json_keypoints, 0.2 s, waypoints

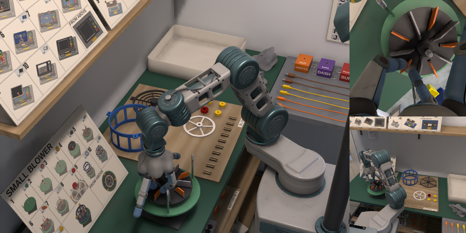R 450 232 997, 0 -6 -100, -99 12 -1, 12, tips 0 -16 157, 123 0 139, 0 15 158, -123 0 139. Base. Camera -26 1258 2218, 29 -71 -64, -93 -36 -2
{"arm": {"points": [450.2, 239.5, 1116.5, 465.7, 229.9, 996.8, 434.2, 233.7, 996.6], "thumb": [0.0, -15.6, 157.3], "index": [122.9, 0.0, 139.2], "middle": [0.0, 15.1, 157.6], "ring": [-123.0, 0.0, 139.1]}, "base": [0.0, 0.0, 0.000]}

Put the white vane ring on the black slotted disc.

{"arm": {"points": [451.7, 210.0, 1143.4, 471.4, 200.8, 1023.7, 431.7, 205.9, 1023.5], "thumb": [0.0, -21.6, 157.3], "index": [123.6, 0.0, 138.2], "middle": [0.0, 21.1, 157.6], "ring": [-123.4, 0.0, 138.1]}, "base": [0.1, 0.0, 0.000]}
